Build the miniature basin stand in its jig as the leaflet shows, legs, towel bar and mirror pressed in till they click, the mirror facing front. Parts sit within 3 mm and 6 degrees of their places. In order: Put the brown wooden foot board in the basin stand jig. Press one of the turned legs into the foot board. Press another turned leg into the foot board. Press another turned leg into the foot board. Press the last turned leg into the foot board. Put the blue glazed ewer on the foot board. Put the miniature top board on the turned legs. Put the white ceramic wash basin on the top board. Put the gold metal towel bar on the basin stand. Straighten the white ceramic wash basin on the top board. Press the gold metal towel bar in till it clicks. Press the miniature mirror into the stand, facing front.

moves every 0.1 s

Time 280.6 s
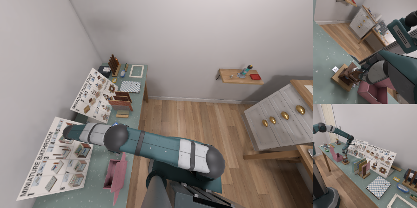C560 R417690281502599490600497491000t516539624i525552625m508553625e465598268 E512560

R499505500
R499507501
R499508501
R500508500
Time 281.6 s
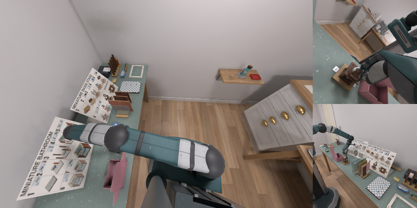C560 R416691282502600490600497491000t516539624i526552625m509553625e464600269 E512560

R501509499
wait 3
R500505500
R499502500t503526489i495488495m497487494
R499502500t501509497i498496498m499496498
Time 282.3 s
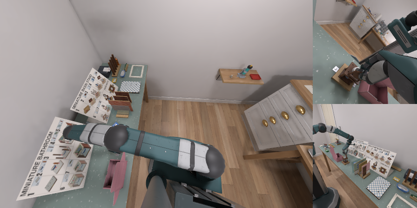C560 R416691281502600490600497491000t516539624i526552625m509553625e464599268 E512560

Rt500499500i500501500m499501500
Rt500497500i501503500m500503500
Rt500496500i501505500m500505500
Rt500493500i500510500m500509500
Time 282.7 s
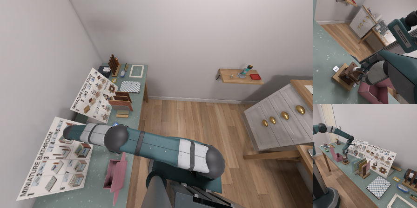C560 R416691281502599490600497491005t516535624i526555625m509556625e464600268 E512560

Rt499495500i499508500m498507500
Rt499498500i498504500m498503500
R500498500t500498500i499503500m498502500
R500489500
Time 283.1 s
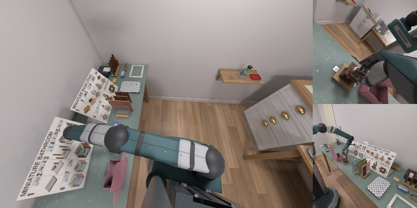C560 R416691281502599490600497491017t515531624i524563625m507563625e464600268 E512560

R500479500i500501500
R501476500
R501480500
R500488500
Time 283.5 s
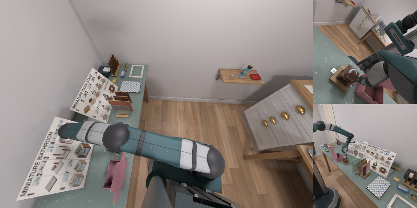C560 R416682281502600490600497491020t515529624i524564625m506564625e466594268 E512560

hold
hold
hold
hold
R503492506
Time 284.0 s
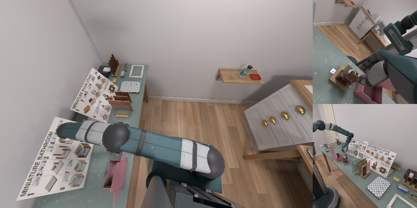C560 R416681281502599490600497491020t515529624i524564625m506564625e466593268 E512560

R508485512500502500500
R517486522500505500500
R526491529500508500500
R531494533500509500500
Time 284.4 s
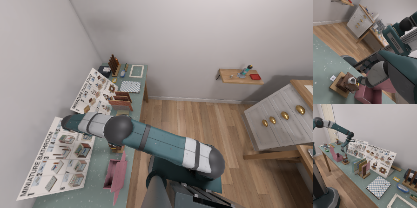C560 R421677288501599490599497486020t515529624i524564625m506564625e470585273 E512560

R532494533500509500500
R531494530500509499500
R528495527500509499500
R521497521500507499500
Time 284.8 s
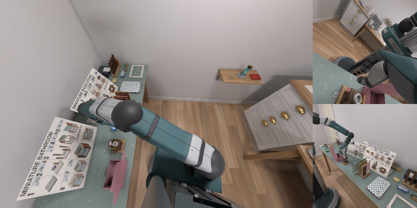C560 R436674303500599489596497471020t515529624i524564625m506564625e477577282 E512560

R514498513500505500500
R506499505
R501499501
hold
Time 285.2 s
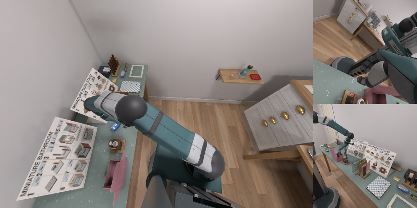C560 R440674307499599489594497467020t515529624i524564625m506564625e479575284 E512560

R500500499
hold
hold
hold
